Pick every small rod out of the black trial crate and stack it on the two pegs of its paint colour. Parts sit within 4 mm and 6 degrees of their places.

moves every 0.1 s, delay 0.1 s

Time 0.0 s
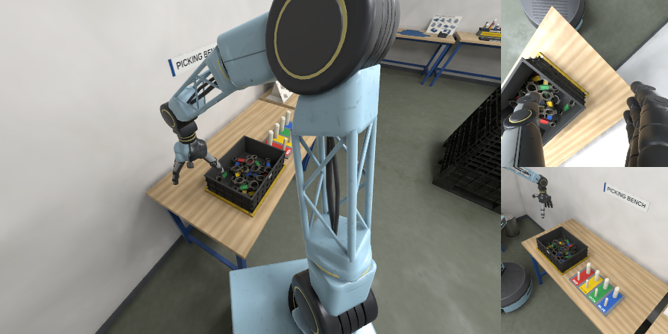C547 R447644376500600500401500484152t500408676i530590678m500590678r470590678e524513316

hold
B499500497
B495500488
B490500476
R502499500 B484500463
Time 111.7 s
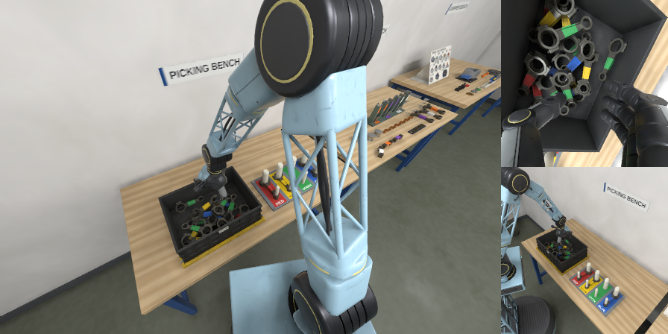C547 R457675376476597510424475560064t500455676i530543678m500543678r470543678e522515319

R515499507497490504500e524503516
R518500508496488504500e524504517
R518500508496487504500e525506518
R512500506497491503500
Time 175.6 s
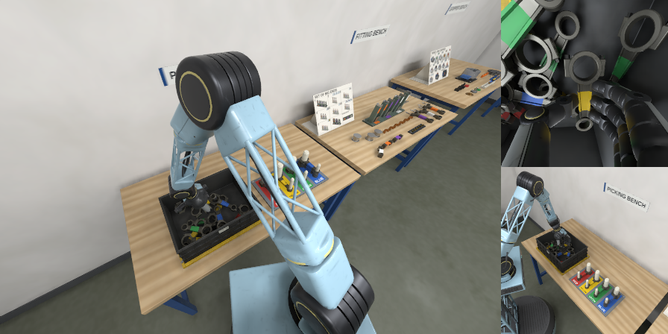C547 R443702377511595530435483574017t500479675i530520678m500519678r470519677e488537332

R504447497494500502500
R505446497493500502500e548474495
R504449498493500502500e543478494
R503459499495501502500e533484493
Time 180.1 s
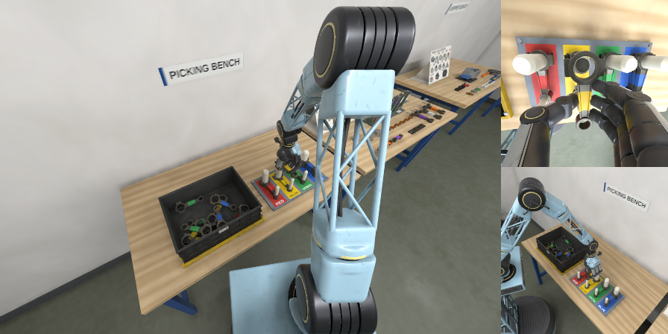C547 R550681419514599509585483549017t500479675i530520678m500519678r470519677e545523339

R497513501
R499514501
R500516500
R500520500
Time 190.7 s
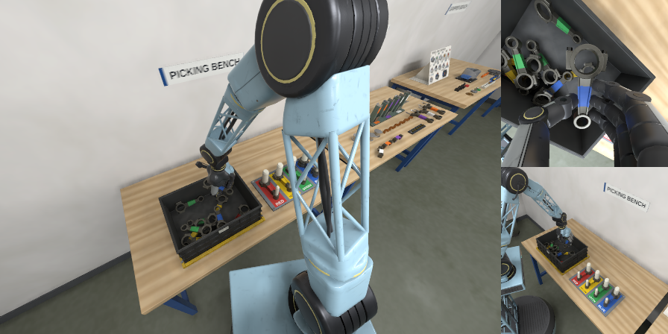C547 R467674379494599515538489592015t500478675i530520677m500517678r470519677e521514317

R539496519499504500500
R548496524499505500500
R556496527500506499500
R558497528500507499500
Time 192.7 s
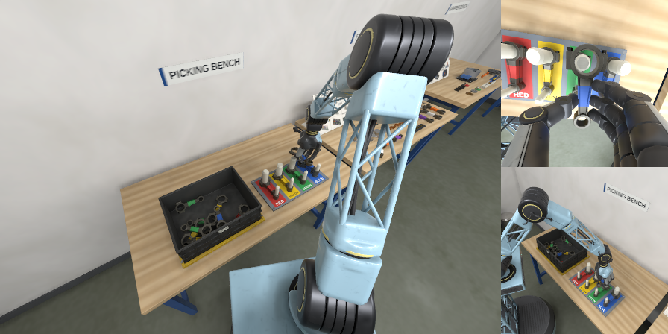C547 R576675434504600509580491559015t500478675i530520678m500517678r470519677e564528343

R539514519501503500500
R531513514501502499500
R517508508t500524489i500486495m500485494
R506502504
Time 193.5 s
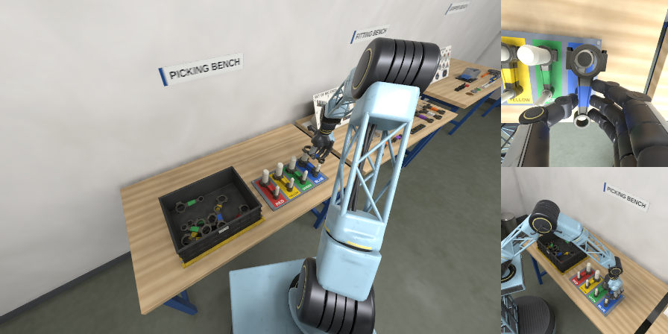C547 R595682443505599509583491554015t500478675i530520678m500517678r470519677e573537352

hold
hold
R499499499
hold
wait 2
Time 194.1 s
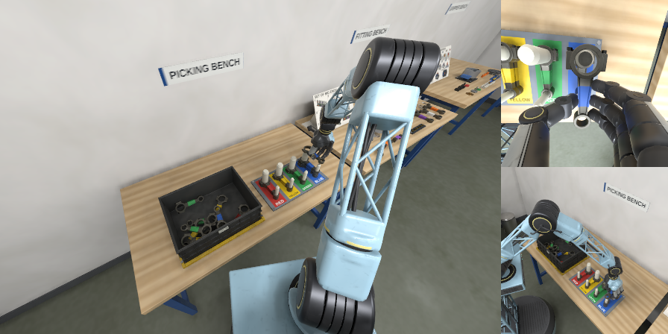C547 R594682443505599509583491554015t500478675i530520678m500517678r470519677e573536352

R499503501501500500500
R497508503
R497512502501500501500
R499513502
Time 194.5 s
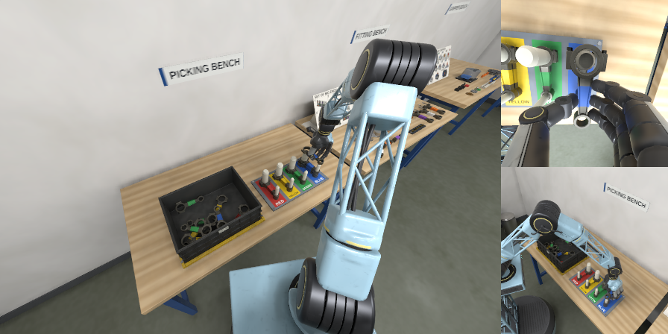C547 R594684444505599510583491554015t500478675i530520678m500517678r470519677e572537353

R501514500501500500500
R500517500
R499522499
R500525499
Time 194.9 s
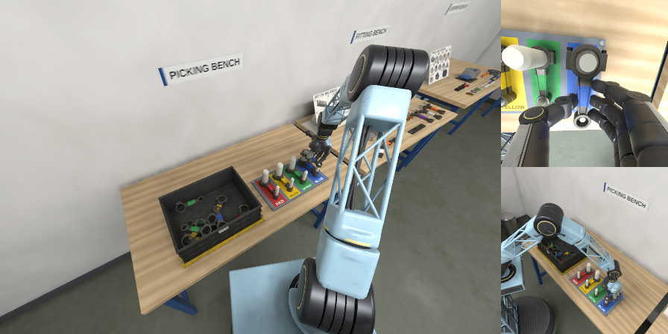C547 R594691444505599510583490554015t500478675i530520678m500517678r470519677e573540356

R500523500
R500518500t500518492i500489496m500489495r500491497
R500509500t500506498i500496499m500496499r500497499
Rt500499500i500501500m500501500r500501500
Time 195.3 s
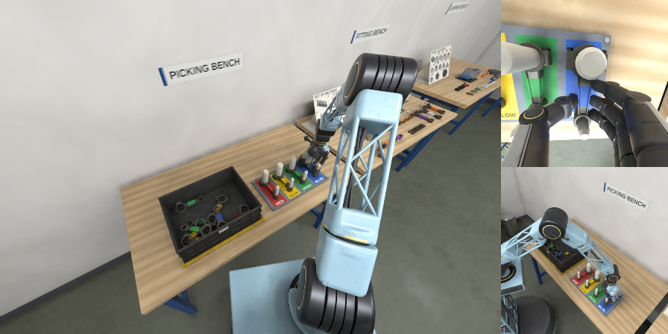C547 R594700444505599510583490554016t500478675i530520678m500517678r470519677e574546360

hold
Rt500499500i500501500m500501500r500501500
Rr500501500
Rt500498500i500503500m500503500r500503500
Rt500497500
hold
Rt500499500m500503500
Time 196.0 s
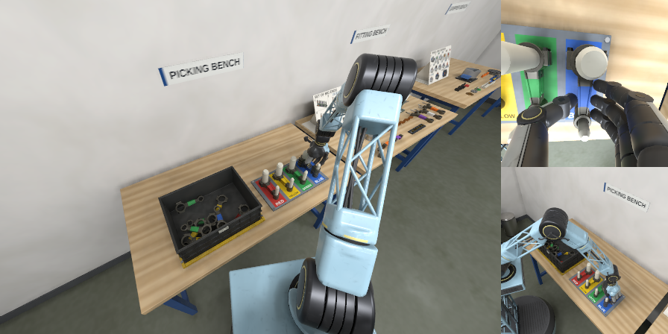C547 R594700444505599511583490554023t500475675i530524678m500521678r470523678e574546360

Rm500503500r500501500
hold
hold
Rt500499500
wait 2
R500500501
hold
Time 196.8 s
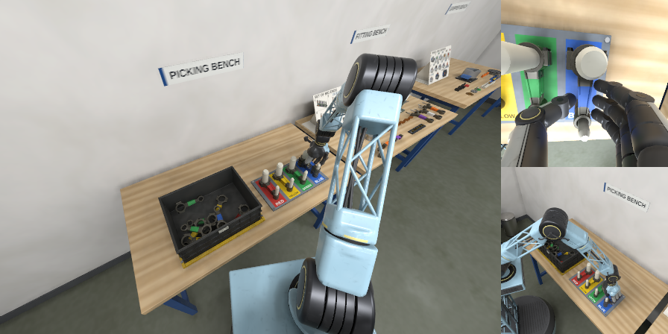C547 R594700444505599511583490554028t500473675i530525678m500524678r470524678e574546360

hold
hold
R500487499
R500473499e501486487
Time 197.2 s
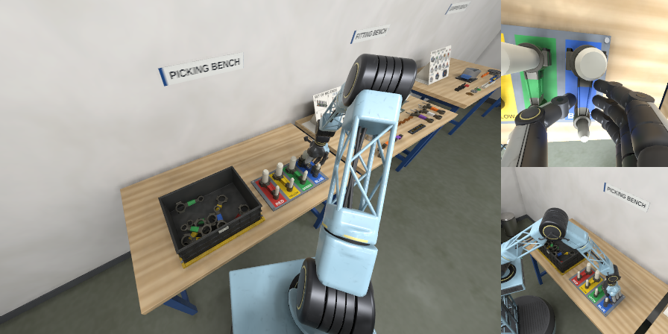C547 R594700444505599510583490554029t500473675i530525678m500524678r470524678e574546361

R500457500
R499449499
R493445496499499500500
R484448490499497500500t500498500i500502500m500503500r500503500
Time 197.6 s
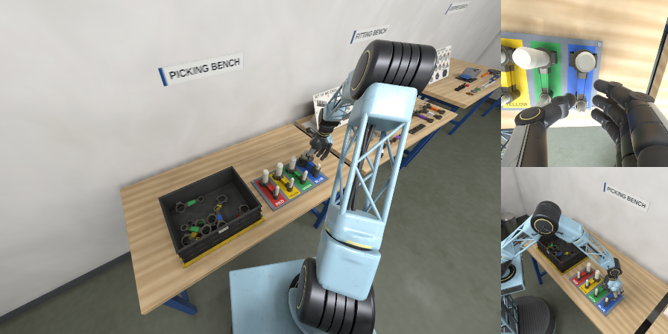C547 R593682444505599511583490554029t500473675i530525678m500524678r470524678e573538353

R468466481499494500500t500495500i500506500m500506500r500506500
R453485472499492500500t500491500i500509500m500509500r500509500
R443497466499490500500t500489500i500511500m500510500r500510500
R442499465499490500500t500488500i500511500m500511500r500511500e480482478
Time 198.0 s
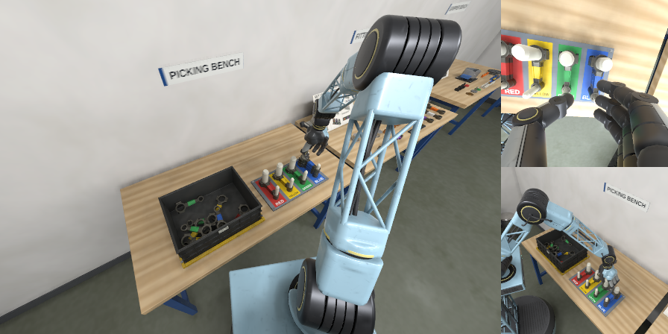C547 R579670435504599511578490562041t500467676i530531678m500531678r470531678e566527342

R443500465499490500500t500490500i500510500m500510500r500510500
R444500465498490500500t500493500
R442500466498490500500
R442500465498490500500
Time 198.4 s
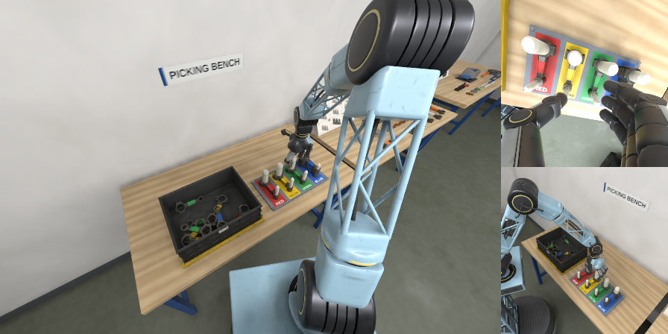C547 R556670421504599510568490572062t500456676i530542678m500542678r470542678e557520333

R442500465499490500500
R443500465499490500500
R443500466499490500500
R443500466499490500500
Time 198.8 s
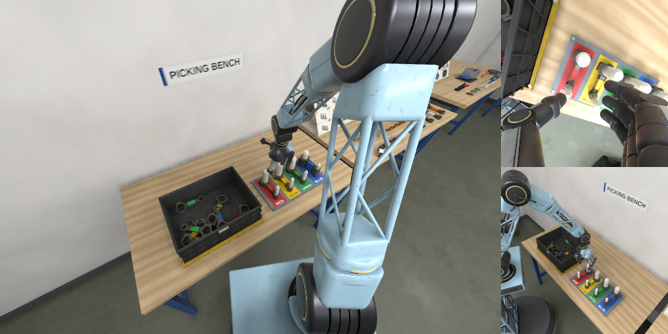C547 R532670406503599510557490581064t500455676i530543678m500543678r470543678e547515325

R443500466499491501500e485494487
R443500465498491501500
R444500466499490500500
R443500466499490500500
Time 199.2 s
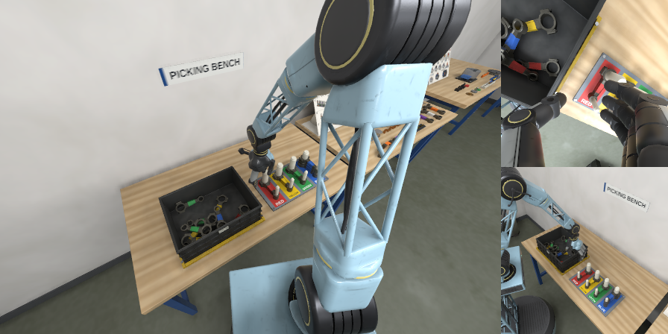C547 R508670392502600509546491588064t500455676i530543678m500543678r470543678e540512319

R442500465499490500500
R444500465499490500500
R443500466499490500500
R443499466499490500500
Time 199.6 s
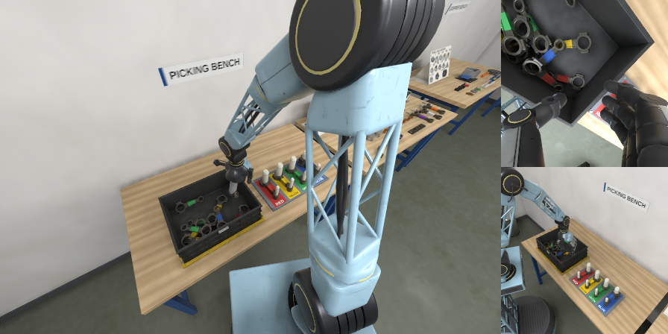C547 R485670377501600509533491594064t500455676i530543678m500543678r470543678e531511314

R443500466499490500500
R443500465499490500500e480504499
R443500465499490500500e479505501
R444501466499491500500e477506502
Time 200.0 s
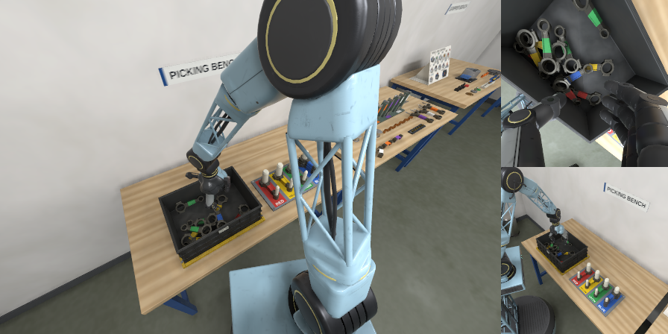C547 R462670363501600508519492598064t500455676i530543678m500543678r470543678e522512313

R447506468499492500500
R452511470499493500500
R460515477500495501500
R470516482500497501500
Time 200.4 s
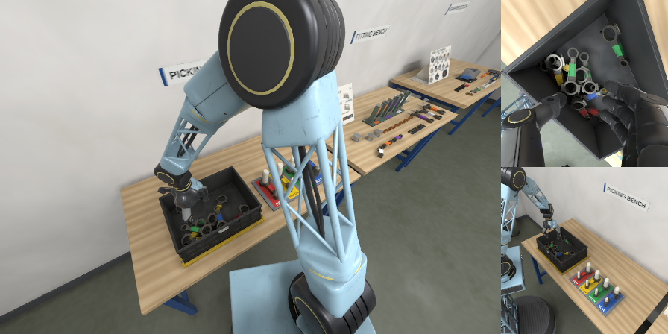C547 R441673350501600507508492599064t500455676i530543678m500543678r470543678e511516314

R484511490
R494504496
hold
hold
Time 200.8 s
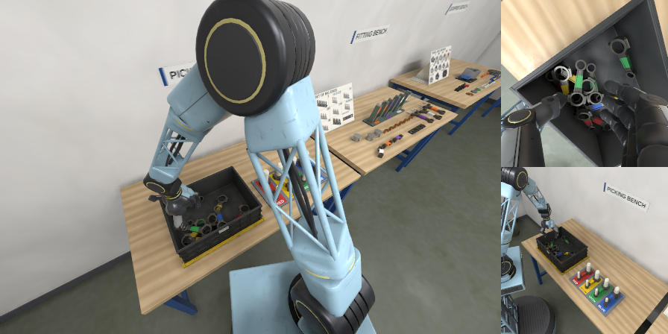C547 R434677346501600508506492600064t500455676i530543678m500543678r470543678e504519315

hold
R501509500499498500500t500502500i500498500m500498500r500498500
R501518500499496500500t500505500i500495500m500494500r500495500
R500526500499494500500t500508500i500491500m500491500r500492500
